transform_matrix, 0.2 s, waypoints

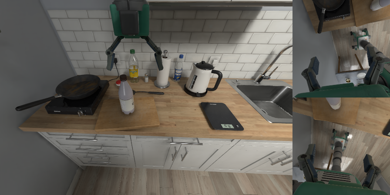R 400 34 549, 0 0 -100, 0 -100 0, 116. L 428 448 627, 0 0 -100, 0 -100 0, 116. Base. Head 0 40. Camera 127 4 676, 76 0 -65, 0 -100 0
right matrix: 1.000 0.000 -0.001 0.400 0.000 -1.000 -0.003 0.034 -0.001 0.003 -1.000 0.549; gripper: 0.116
left matrix: 1.000 0.000 -0.001 0.428 0.000 -1.000 -0.004 0.448 -0.001 0.004 -1.000 0.627; gripper: 0.116
base: 0.000 0.000 0.000
head: 0.001 0.699

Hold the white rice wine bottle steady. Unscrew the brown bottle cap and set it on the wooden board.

right matrix: 1.000 0.000 -0.002 0.400 0.000 -1.000 -0.003 0.034 -0.002 0.003 -1.000 0.549
left matrix: 1.000 0.000 -0.001 0.429 0.000 -1.000 -0.003 0.448 -0.001 0.003 -1.000 0.627
base: 0.010 0.048 -0.022
head: 0.003 0.699
